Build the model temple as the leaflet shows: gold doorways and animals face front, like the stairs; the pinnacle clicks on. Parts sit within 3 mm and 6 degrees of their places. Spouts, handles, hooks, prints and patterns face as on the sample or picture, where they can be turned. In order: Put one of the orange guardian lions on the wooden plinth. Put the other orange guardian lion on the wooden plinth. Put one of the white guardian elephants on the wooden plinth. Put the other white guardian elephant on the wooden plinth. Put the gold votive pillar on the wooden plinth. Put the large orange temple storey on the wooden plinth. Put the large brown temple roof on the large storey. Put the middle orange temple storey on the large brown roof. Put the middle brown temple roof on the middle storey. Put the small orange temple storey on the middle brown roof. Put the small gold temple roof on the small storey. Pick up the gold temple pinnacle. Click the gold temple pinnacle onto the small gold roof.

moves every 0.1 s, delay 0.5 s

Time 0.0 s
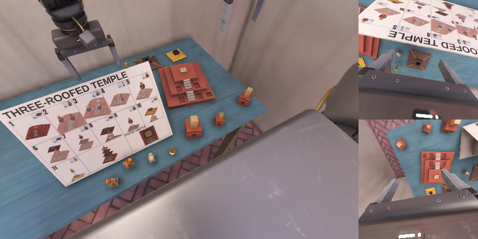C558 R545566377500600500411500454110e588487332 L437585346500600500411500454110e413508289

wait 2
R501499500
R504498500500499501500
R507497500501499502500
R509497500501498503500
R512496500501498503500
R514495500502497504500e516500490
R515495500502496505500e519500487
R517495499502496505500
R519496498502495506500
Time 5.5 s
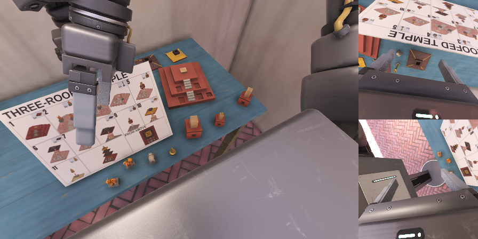C558 R466557283477587456473538588110e543485337 L437585346500600500411500454110e413508289

R508509509512491496500e490482467
R507507509511493497500e492485469
R507506509509493497500e493487472
R506505508508494497500e493490475
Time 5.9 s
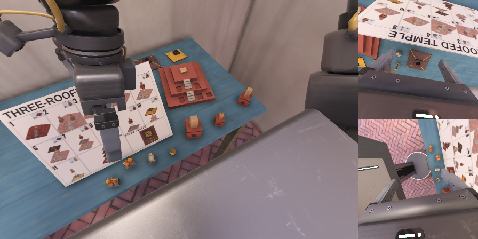C558 R469564284488596474455518588110e537473321 L437585346500600500411500454110e413508289

R505503508507496497500e495492480
R505502507506497498500e496494483
R504501505504497498500e497495487
R503501504502498499500e498497491
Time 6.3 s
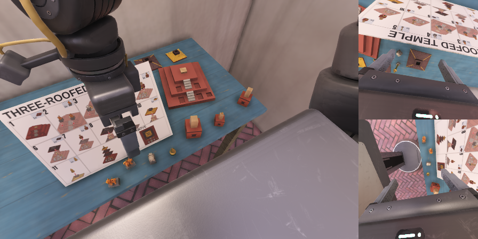C558 R472568288495599489445506583110e533466308 L437585346500600500411500454110e413508289

R501501502501499499500e499499495
hold
hold
R500499500
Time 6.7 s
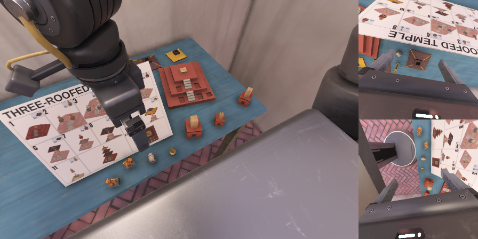C558 R474569291499600498440501580110e531463301 L437585346500600500411500454110e413508289

hold
R500501500500500500460 L499500499
R499508500500500500460e494505510 L494500497500501500500
R497518500501500500460e485511518 L487500495e489493493
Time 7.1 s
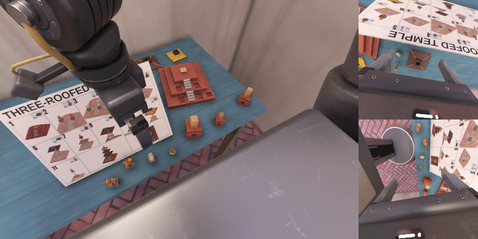C558 R475569291500600500439500579110e531463299 L437585346500600500411500454110e413508289

R491534501501500500460e470518519 L479500492500503500500e484490489
R485547501500500500460e457523515 L475500490500504500500e480492488
R479554501500500500468e449530512 L478500491e482496491
R476557501e445536511 L485499495
R476559501e448548522 L494500498500501500500
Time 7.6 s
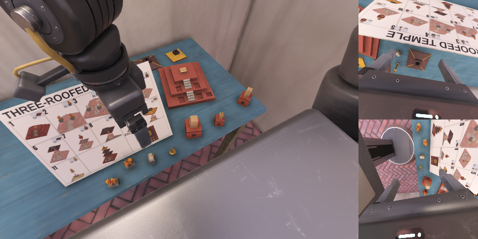C558 R474573292500600500439500579086e528465303 L435585345500600500411500455110e411507288

R477559502500500501500e454562535
R477559502e461573541
R477557502e467574533
R481550501e475565522
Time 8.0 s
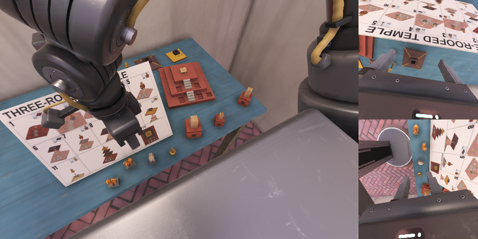C558 R467594292501600500439500579040e508477309 L427585342500600500409500458110e404504284

R487540500e484554516
R493528500e491539512
R498517500e495524506
R500508501e499510504
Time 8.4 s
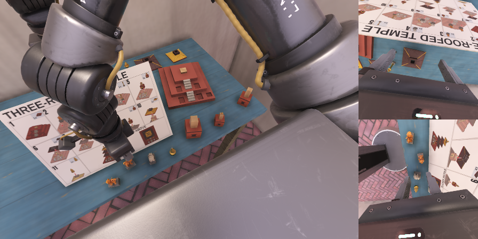C558 R457619292500600500438500579040e490506322 L426585341500600500409500459110e404504283

hold
hold
hold
R501507500500499500500e500512505
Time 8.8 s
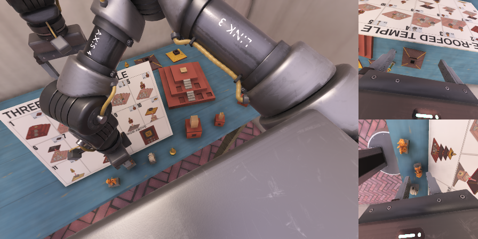C558 R453632293500600500439500579040e486523328 L426585341500600500409500459110e404504284

R502515500e500524509
R501525500500499500500e497533507
R500531500e498540508 L500500500
R500526500e499536506
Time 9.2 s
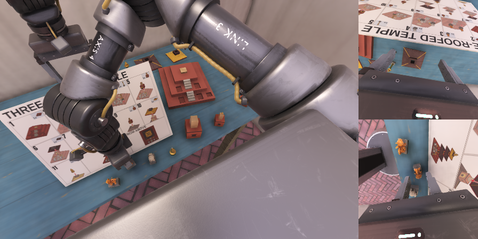C558 R453632293500600500439500579040e486524328 L426585341500600500409500459110e404505284

R500517499500500500478e501526505
R500508500
hold
hold
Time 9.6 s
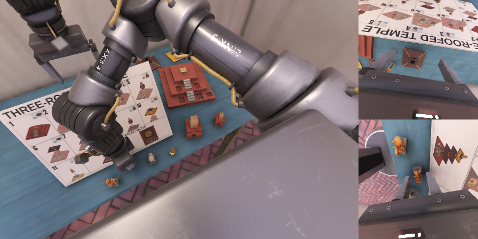C558 R454642293500600500437500578040e485536331 L426585341500600500409500459110e404504284

hold
hold
R500498500
R501493500500500500490
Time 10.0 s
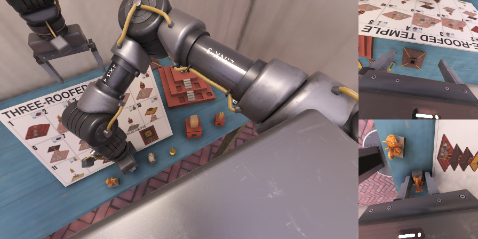C558 R454646293500600500437500578024e485543333 L426585341500600500409500459110e404504284

R502485500
R508472502500503500500
R518463506500507500500
R533461513500513500500
R546465520499519500500
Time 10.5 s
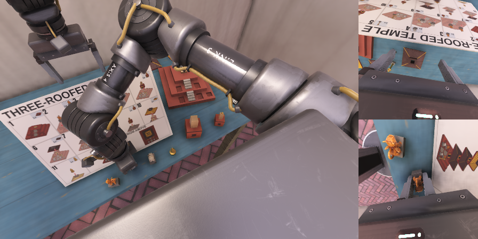C558 R454645293500600500437500578023e485542333 L426585341500600500409500459110e404504284

R553471528499526500500e551475531
R553477533500530499500e555477529
R551481539500536499500e562480528
R548484545500540499500e569485526
